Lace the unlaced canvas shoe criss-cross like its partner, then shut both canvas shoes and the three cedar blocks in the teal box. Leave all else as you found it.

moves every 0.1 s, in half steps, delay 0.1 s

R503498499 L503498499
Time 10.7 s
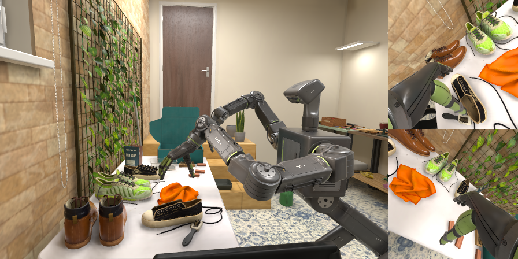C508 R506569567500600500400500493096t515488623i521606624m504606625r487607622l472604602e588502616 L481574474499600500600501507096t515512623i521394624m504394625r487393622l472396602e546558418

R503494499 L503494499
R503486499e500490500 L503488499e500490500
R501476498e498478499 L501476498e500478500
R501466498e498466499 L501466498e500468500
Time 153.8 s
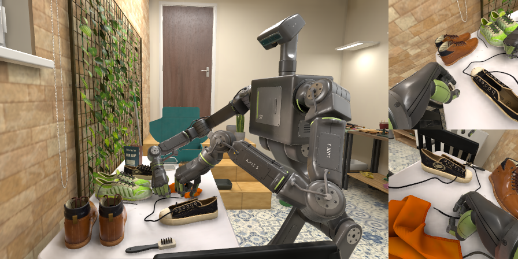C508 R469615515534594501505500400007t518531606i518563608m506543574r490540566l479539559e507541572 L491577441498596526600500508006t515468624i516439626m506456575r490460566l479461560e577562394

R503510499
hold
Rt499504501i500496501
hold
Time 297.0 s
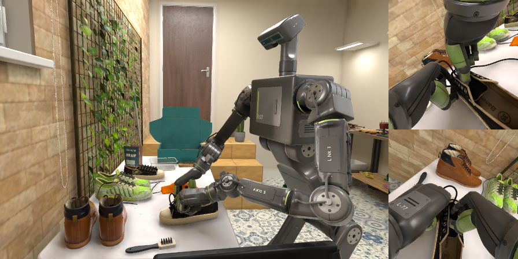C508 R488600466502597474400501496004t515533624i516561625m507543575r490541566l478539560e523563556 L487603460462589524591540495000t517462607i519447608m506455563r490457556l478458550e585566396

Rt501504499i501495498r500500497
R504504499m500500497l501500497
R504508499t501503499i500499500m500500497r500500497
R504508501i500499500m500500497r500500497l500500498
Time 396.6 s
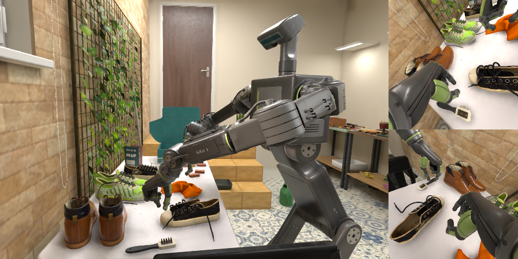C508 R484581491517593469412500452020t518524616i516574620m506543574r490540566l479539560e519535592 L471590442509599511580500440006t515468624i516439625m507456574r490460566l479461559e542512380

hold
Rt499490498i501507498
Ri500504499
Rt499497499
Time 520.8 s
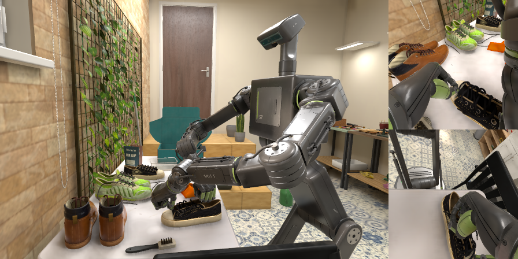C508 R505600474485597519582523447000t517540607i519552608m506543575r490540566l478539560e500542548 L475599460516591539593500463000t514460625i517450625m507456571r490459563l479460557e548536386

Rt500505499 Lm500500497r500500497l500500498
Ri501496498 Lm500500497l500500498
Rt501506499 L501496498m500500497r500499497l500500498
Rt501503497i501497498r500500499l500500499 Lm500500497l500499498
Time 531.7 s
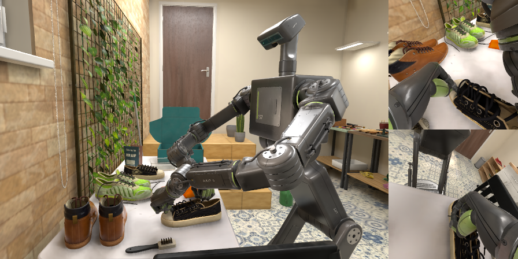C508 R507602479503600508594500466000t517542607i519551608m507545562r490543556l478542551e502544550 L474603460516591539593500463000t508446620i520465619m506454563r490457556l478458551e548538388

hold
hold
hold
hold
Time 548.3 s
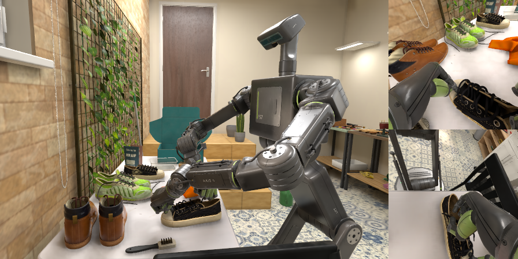C508 R506597473485597519582523447003t517533606i518560608m507543574r490540566l478539559e500541547 L474603460516591539593500463000t508446620i520466618m506454563r490457556l478458551e548538388

R500518506
R500516506
R501508504
hold
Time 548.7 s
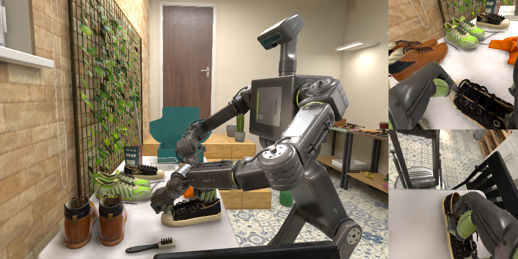C508 R505601474486597519582522447003t517533606i518560608m507543574r490540566l478539559e501543548 L474603460516591539593500463000t508446620i520466618m506454563r490457556l478458551e548538388

hold
Rt500505500i500495500 Li504516488
hold
Ri500495500
Ri500495500
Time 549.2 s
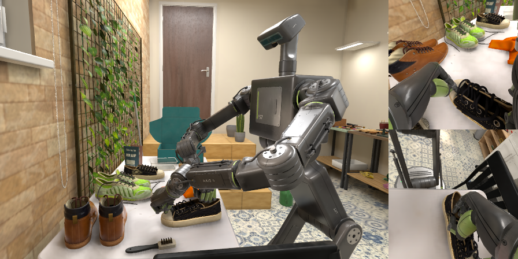C508 R505601474485597519582523447000t517537606i518557608m507543574r490540566l478539559e501543548 L474603460516591539593500463000t508446620i520466618m506454563r490457556l478458551e548538388

Ri500495500
Rt501502500i501495500
Rt500504499i501495498
Rt500505499i501494498
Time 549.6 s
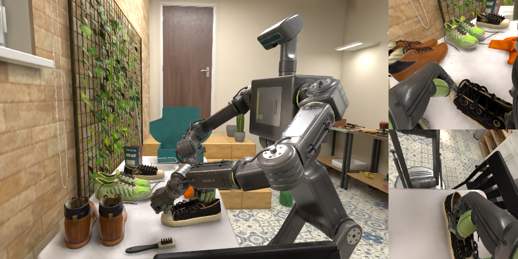C508 R505601474485597519582523447000t517537607i519553609m507543574r490540566l478539559e501543548 L474603460516591539593500463000t508446620i520466618m506454563r490457556l478458551e548538388

Rt500502498i500498498
Rt501504497i501495497m500500499r500500499
Rt501508495i502492495m500500497r500500497l501501498
Rt501510495i502491494
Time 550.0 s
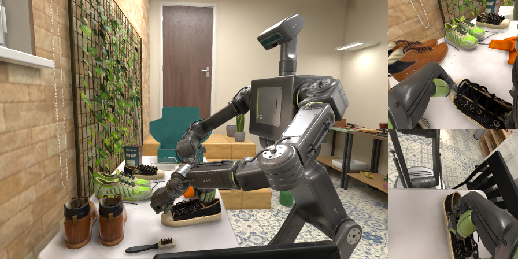C508 R505601474485597519582523447000t518537607i519553609m507543574r490540566l478539559e501543548 L474603460516591539593500463000t508446620i520466618m506454563r490457556l478458551e548538388

Rm500500497r500500497l501501497
Rm500500497r500500497
Rm500500497l500500498
Rm500500497r500500497l500500498
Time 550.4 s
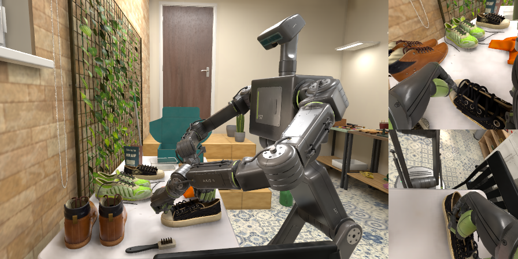C508 R505601474485597519582523447000t518538607i519552608m507543570r490540562l479540556e501543548 L474603460516591539593500463000t508446620i520466618m506454563r490457556l478458551e548538388

Rm500500497l500500498
R502498505499496497500t501511494i502489493m500500497r500501497l500501498 L502500501t510481490i503513491
R505498510496492492500t501512493m500500497r500501497l500501498 L502504501t509484492i502511493
R507498515496488488500m500500497l500501498 L501506503t509486494i502509495
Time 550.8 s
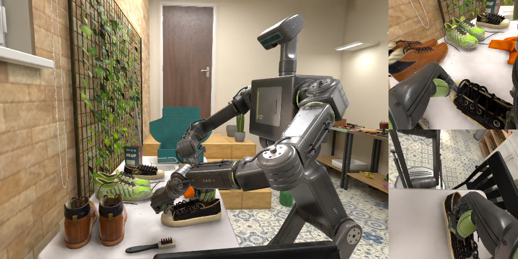C508 R505601474486597518583522448000t518538607i519552608m507543566r490540559l478540554e501543548 L474603460516591539593500463000t508445619i520466618m506454563r490457556l478458551e548538388

R507498517496486488500t501510494m500501498r500501498l500501498 Lt509487495i502509495
R505502516496486488500t501512494m500501498 Lt509488495i502510494
R503506516494486487500t501512493m500501499r500501499 Lt508488496
R502506513494488487500r499502499 L504506501t508488496i502510494
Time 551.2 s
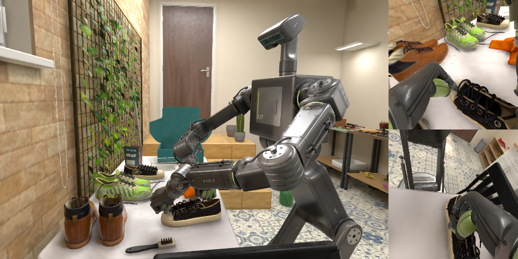C508 R507601477493599514589512456000t518538607i520552608m507544563r490542556l478542551e501543550 L474603460515591540593501463000t508446620i519462620m506454563r490457556l478458551e548538388

R503506510495490490500t501510494 Lt509489496
R504506508497490490500t501507496i501493496 Li502509495
R504506508496490492500t500506497i500494497
R502504505498492495500 Li502509495
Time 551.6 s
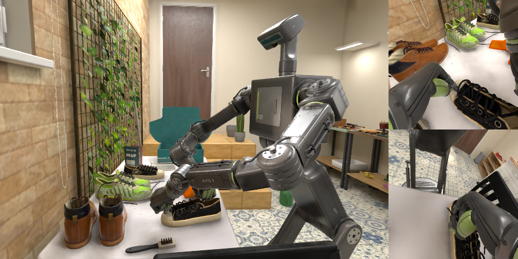C508 R507603479500600509593503463000t518538607i520552608m507545563r490543556l478542551e502544551 L474603460515591539593501463000t508447620i519463620m506454563r490457556l478458551e548538388

R502500505499496497500 Lt508489496
hold
hold
hold
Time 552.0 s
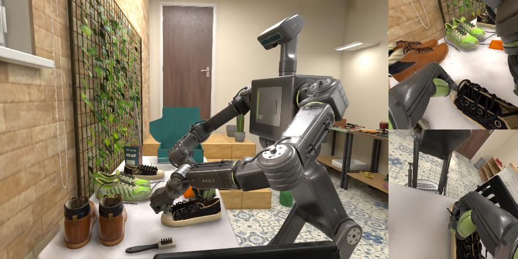C508 R508603480503600508594500466000t517538607i519552609m507545563r489543556l478542551e502545551 L474603460515591539593501463000t508447620i519462621m506454563r490457556l478458551e548538388

Li502509495
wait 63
R503500503
R504500506
R506502508
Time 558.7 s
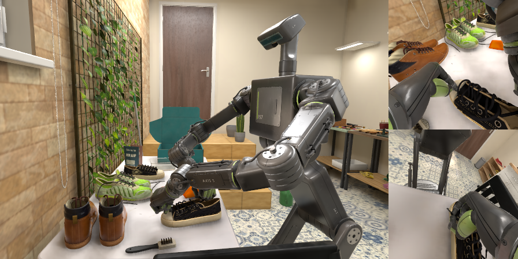C508 R508603480503600508594500466000t517538607i519552609m507545563r489543556l478542551e502545551 L474603460515591539593501463000t508447620i519462621m506454563r490457556l478458551e548538388

R506500508
R504500508
R503500510
hold
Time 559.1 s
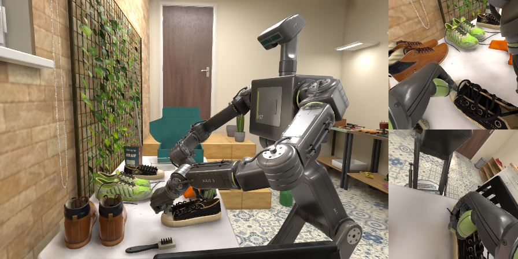C508 R509604481503600508594500466000t517538607i519552609m507545563r489543556l478542551e503545553 L474603460515591540593501463000t508447620i519462621m506454563r490457556l478458551e548538388

R503500503t501507496i502493496
hold
Rt501508496i501493495
Rt500509495i499492494
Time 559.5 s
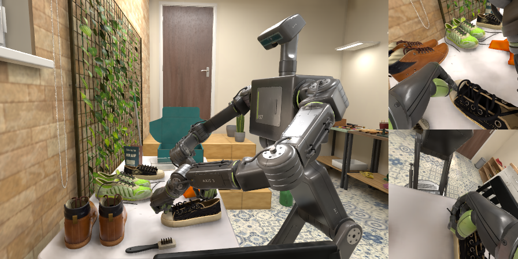C508 R509604482503600508594500466000t518538607i521552609m507545563r489543556l478542551e503545553 L474603460515591540593501463000t508447620i519462621m506454563r490457556l478458551e548538388

Rt501510495i500491494
Rt500506497i499494497
Rt500507496i497494496
Rt501506497i500494496
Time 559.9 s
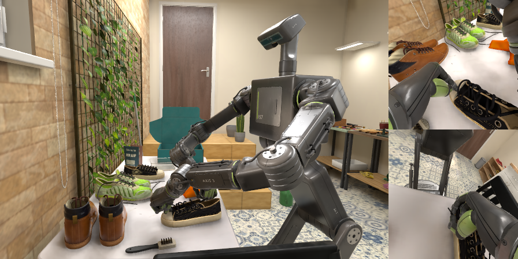C508 R509604482503600508594500466000t517538606i520552608m507545563r489543556l478542551e503545553 L474603460515591539593501463000t508447620i519462621m506454563r490457556l478458551e548538388

hold
hold
hold
hold
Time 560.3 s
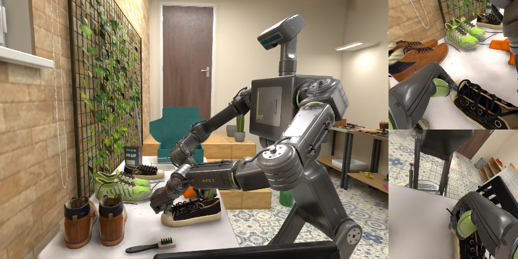C508 R509604482503600508594500466000t517538606i519552608m507545563r489543556l478542551e503545553 L474603460515591539593501463000t508447620i519462621m506454563r490457556l478458551e548538388

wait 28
R501500503t501505498i501495497
Rt501504498m500500501r500499501
R503500503i501496498m500500502r500499502l501499502
R503500503t501503499m500500503r500499503
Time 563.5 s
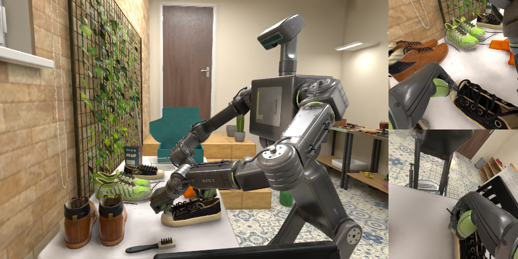C508 R509604482503600508594500466000t516538607i519552608m507545563r490543556l478542551e503545553 L474603460515591539593501463000t508447620i519462621m506454563r490457556l478458551e548538388

Rm500499503r500499503l501499503
Rm500499503
hold
Rr500500501
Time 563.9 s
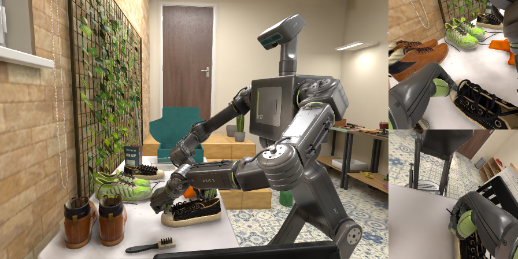C508 R509604482503600508594500466000t516538607i519552609m507544567r490542559l479540554e503545554 L474603460515591540593501463000t508447620i519462621m506454563r490457556l478458551e548538388

hold
Ri500497498m499500501l500500501
Rr500500501
Rm500500501
Rm500500501r500499501
hold
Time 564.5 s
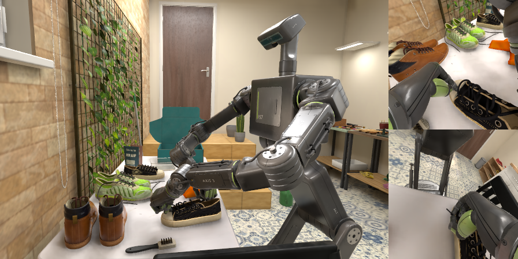C508 R509604483503600508594500466000t516538607i519552609m506543568r490542561l478540555e503545554 L474603460515591540593501463000t508447620i519462621m506454563r490457556l478458551e548538388

Rm500500501l501499501
hold
hold
hold
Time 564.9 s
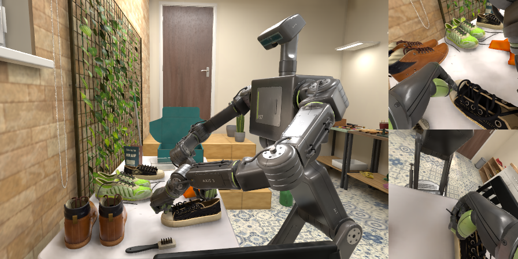C508 R509604483503600508594500466000t516538607i519552609m506543569r490541562l479540556e503545554 L474603460515591540593501463000t508447620i519462621m506454563r490457556l478458551e548538388

hold
Rr500500501
hold
hold
hold
Rm500500501
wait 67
R508490494497510501500i501496498
R515482486495522502500t502505498i501495497m500501498r500501498l500501499
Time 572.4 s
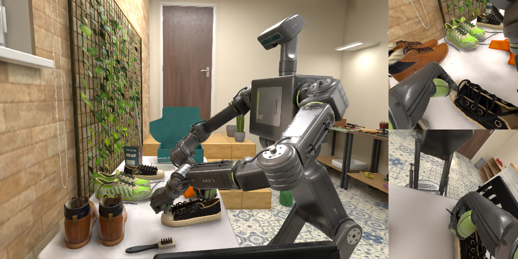C508 R509604482503600508594500466000t516538607i519552609m507543570r490541562l479539556e503545554 L474603460515591540593501463000t508447620i519462621m506454563r490457556l478458551e548538388

R517478481495528502500m500500497r500500497l500501498
R513476479495528502500m500500497r500500497
R506474477492530504500m500500497r500501497l501501498e501494517
R498472476492534504500i501495497r500501498l500501498
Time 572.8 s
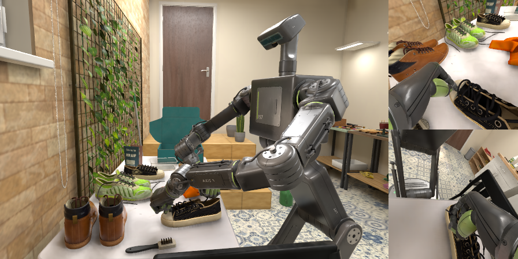C508 R512599478502600504585501447000t517538607i519552609m507543567r490541560l478540554e504546557 L474603460515591539593501463000t508447620i519462621m506454563r490457556l478458551e548538388

R492474480493538508500m500501498r500501498l500501498
R490478486492544516500m500501498r500501498
R490482492492550525500
R489482496492552531500
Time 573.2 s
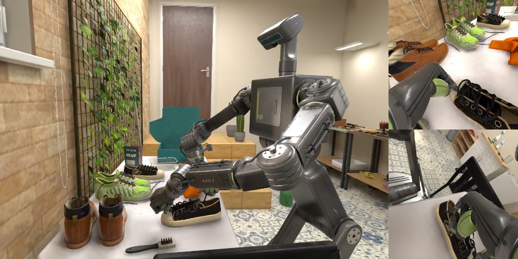C508 R509595474493600499565504424000t517538607i519552608m507545564r490542557l478541552e505544563 L474603460515591540593501463000t508447620i519462621m506454563r490457556l478458551e548538388

R488482498491554533500
R488484498491556533500t501506497i501494496l500500499
R486484497491556533500t502507497
R484484497491556533500t502508496i502492495m500500499
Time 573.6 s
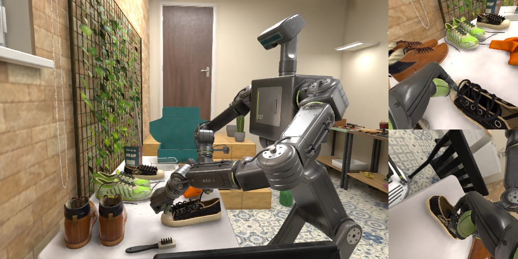C508 R506591474469595502528511404000t516538607i519552609m507545564r490543557l478542552e510547570 L474603460515591539593501463000t508447620i519462621m506454563r490457556l478458551e548538388

R483484494493558533500t502509495r500501499
R485486495493554532500t502510495i502491494
R491490497495534521500t502511494i501490493
hold
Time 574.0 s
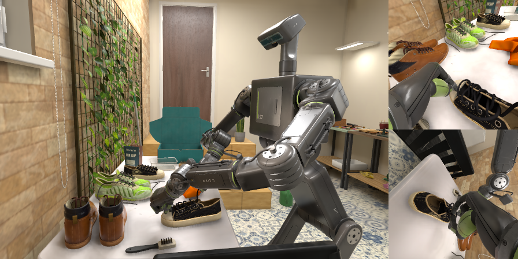C508 R502588473451586512487507401000t517538607i520552608m507545563r490543556l478541551e519557565 L474603460515591539593501463000t508447620i519462621m506454563r490457556l478458551e548538388

Rt502509495i502491494
Rt501506497i501494496
Rt501505498i501495497
hold
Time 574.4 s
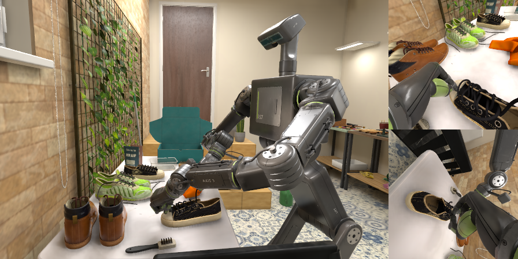C508 R501588473450585513485506401000t516538607i519552608m507545563r490543556l478541551e520558564 L474603460515591539593501463000t508447620i519462621m506454563r490457556l478458551e548538388

hold
Rm500500501r499500500
hold
hold
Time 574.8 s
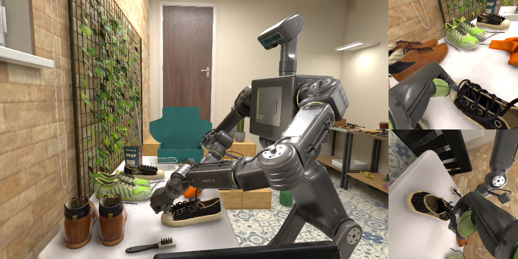C508 R501588473450585514485507401000t516538607i519552609m507545563r490543556l478541551e520558564 L474603460515591539593501463000t508447620i519462621m506454563r490457556l478458551e548538388

hold
hold
hold
hold
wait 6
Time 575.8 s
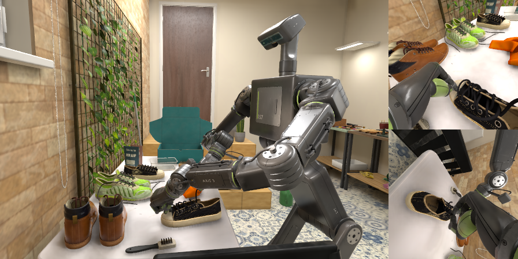C508 R501588473450585514485507401000t516538607i519552609m507545564r489543556l478541551e520558564 L474603460515591539593501463000t508447620i519462621m506454563r490457556l478458551e548538388

hold
hold
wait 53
R493502502489520507500 L506492502
R484506505478538516500 L504480499499498497500
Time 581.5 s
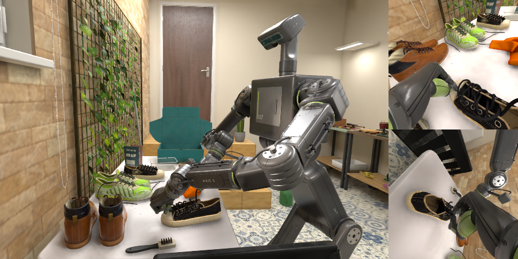C508 R501588473449585514483506402000t516538607i519552609m507545564r489543556l478541551e520558564 L474603460515591539593500463000t508447620i519462621m506454563r490457556l478458551e548538388

R480506508475544519500t502506497i501494496 L501478498504490489500
R480504508473546518500t502507497i502493496 L498484499508484477500
R480506508473546518500t502508496i502492495m500500499 L496492499510480472500
R481506506474544521500t502509495i502491494 L494496494510478470500
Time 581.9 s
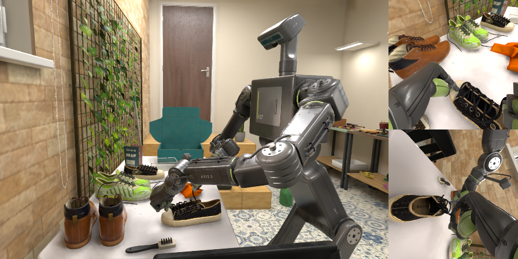C508 R496590475444581516452483414000t517538607i520552609m507545564r489543556l478541551e531565564 L474599460522587544595490471000t508448621i519462620m506454563r490457556l478458551e547537388

R484508505479538525500t501509495i499491494 L494496494510478470500
R487510506482532528500t501510495i499491494 L494498494510480470500e483492513
R489512507485528531500 L496500494510478470500
R492512506489524532500t502507496i502493495m500501500e520510479 L496500494510478470500t507509503i498487505
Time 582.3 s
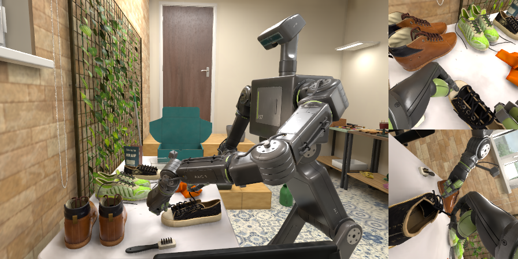C508 R492592476434573520436461433000t516539606i519552608m507545563r489543556l478541551e541571560 L473599459534577554594470485000t508448621i519462620m506454563r490457556l478458551e544536391

R492512504490522535500t502505498i501495497 L496498494510478470500t507510503i498486505m500502504r500502504l501501503
R490510503491520533500t502505497i501494496 L496498494510480472500m500503507r500502506l501502505
R495506502495512521500t501505498i499495497 L499498497506488483500t506508502i499488504m500502508r500502507l501502506
R499500502 Lt506503501i500493503m500500504r500501503l501501503
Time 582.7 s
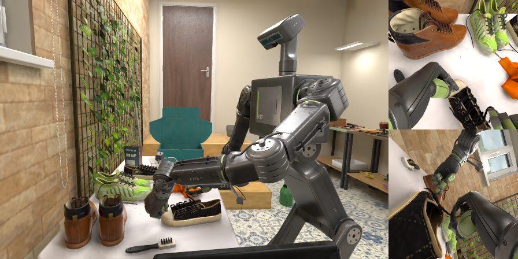C508 R490594477423557527438442446000t516538606i520552608m507545563r489543556l478541551e545573555 L472599458539565565587451496000t508451621i519459621m506456568r490459561l478460555e542536394

Rm500499501 Lm500499500r500500499l501500500
Li500493503m500500498
Lt505503501i501493503l500499498
Lm500500499
R504500501502508501500
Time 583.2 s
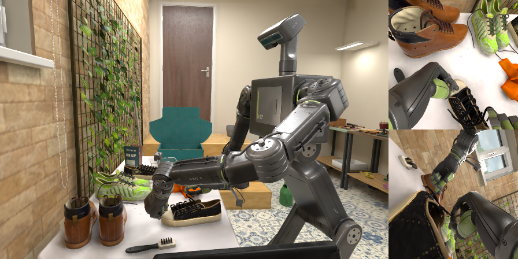C508 R490594478422556527439441447000t516538607i520552609m507544563r489543556l478541551e546573554 L472599458540564566587450497000t508451620i519459622m506456569r490459561l479460556e542536394

R505500504505516504500 Lt504504501i501493503
R508502503507520504500
R508504503507520504500 Lt503504502
R508506503505520504500
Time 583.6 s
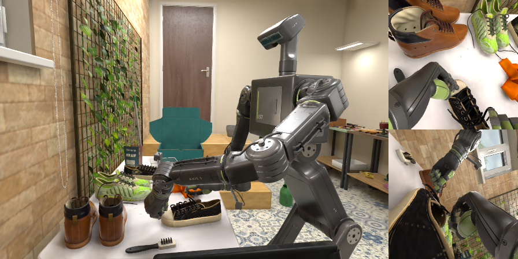C508 R491594478424554536435442451000t516538607i520552609m507544564r489543556l478541551e548575549 L472599458539564566587450496000t509451620i520458622m506456569r490459561l478460555e542536394

R505506504505518504500 Li501494503
R503502503503512503500 L501498503t502503501
hold
Lt502504501i501496501
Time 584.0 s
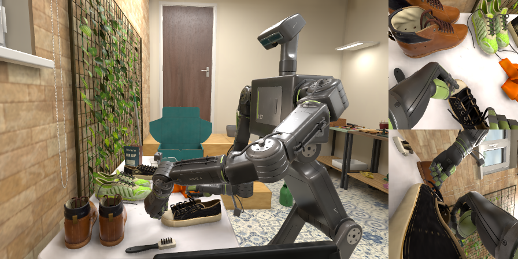C508 R492596479428550547431441457000t516538607i520552609m507544564r489543556l478541551e550576543 L472599458539564566587450496000t509452620i521455624m506456569r490459561l479460555e541536394

Lt502503501l500500501
hold
R502498501 Li501495502l501500500
hold
R503498503
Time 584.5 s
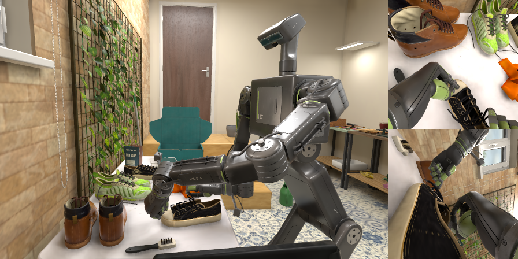C508 R492596479428550548431441457000t516538607i520552609m507544564r489543556l478541551e550576543 L472599458539564566587450496000t509453620i521455624m506456569r490459561l479460555e541536394

hold
R506498502
hold
hold
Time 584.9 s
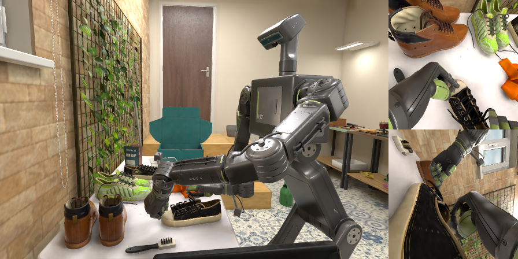C508 R493596479428550548431441457000t516538607i520552609m507544564r489543556l478541551e551576543 L472599458539564566587450496000t509453620i521453625m506456569r490459561l479460555e541536394

hold
R503500499
R503502497
R505502498
